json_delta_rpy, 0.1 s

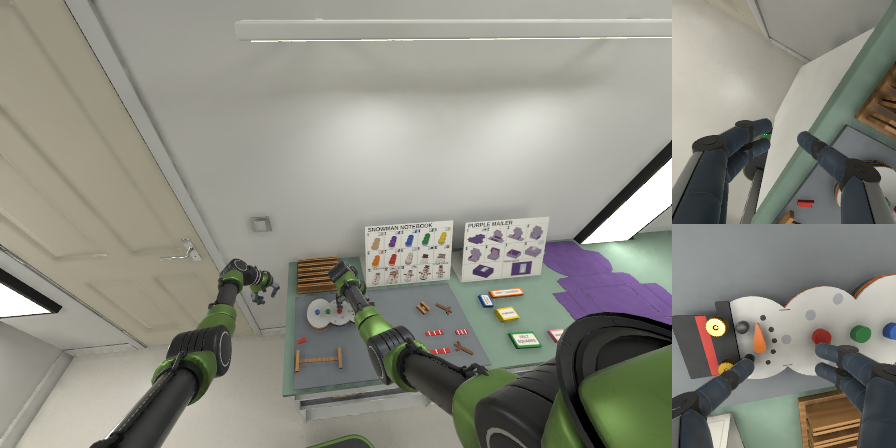R 592 -186 914, 2 12 -99, 13 98 12, 63, tips 0 -40 140, 12 40 141, -12 40 141. L 681 158 949, 0 0 -100, 27 -96 0, 28, tips 0 23 145, 12 -22 147, -12 -22 146. Base. Camera 115 -17 1849, 72 -16 -68, -21 -98 0

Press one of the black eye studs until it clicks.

{"right": {"position": {"x": -0.3, "y": -0.1, "z": 3.4}, "grip": 0.52}, "left": {"position": {"x": 0.4, "y": -0.1, "z": -0.3}, "grip": 0.23}}
